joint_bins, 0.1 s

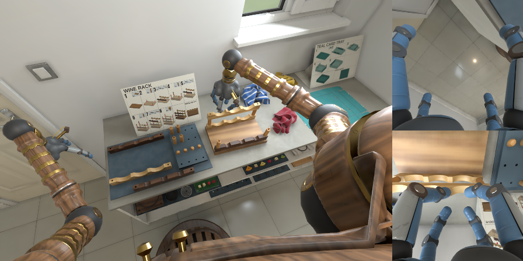R joints 60 59 -85 97 59 -98 -10, 679 -363 211, 0 -1 -100, 73 68 -1, 45, tips 0 -32 178, 32 0 179, 0 32 179, -32 0 179. L joints 17 22 8 91 -3 -113 64, 638 479 125, 0 0 -100, 0 -100 0, 195, tips 0 110 179, 110 0 179, 0 -110 179, -110 0 179. Torso joints 549. Base. Head -18 56. Camera 105 -23 941, 53 -17 -83, -30 -95 0

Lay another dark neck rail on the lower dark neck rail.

121 127 128 129 126 128 135 58 128 128 128 128 128 128 128 128 128 128 128 128 128 128 128 128 128 127 128 255 128 128 128 128 128 128 128 128 128 128 128 128 127 128 128 128 128 128
